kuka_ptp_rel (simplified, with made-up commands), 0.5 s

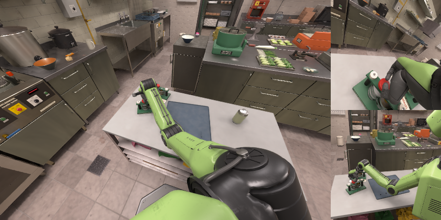R joints 41 2 76 -78 3, 689 -175 95, 3 0 -100, 100 -6 3, 1, tips 18 35 108, 18 59 109, 6 43 75, -10 40 66. Torso joints 577. Head -28 49. Camera 118 -37 633, 58 -31 -75, -48 -88 0

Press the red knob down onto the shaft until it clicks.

PTP_REL {A1 0.66, A2 -0.02, A3 1.33, A4 -1.90, A5 -0.03}
GRIP(3.9)
SET_thumb({thumb_x 0.0, thumb_y -0.3, thumb_z -1.2})
SET_index({index_x -0.2, index_y 1.2, index_z -0.4})
